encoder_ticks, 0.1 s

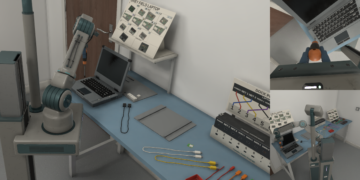R joints -62 42 36 72 -27 73 -90, 153 601 212, 4 1 -100, 13 -99 0, 31. Torso joints 491. Base. Camera 261 -1290 1013, 11 87 -48, 99 -9 8
1344,2526,2453,2866,1745,2881,1028,31,491,0,0,2048

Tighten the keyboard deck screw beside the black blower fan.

1344,2527,2452,2865,1745,2881,1027,22,491,0,0,2048
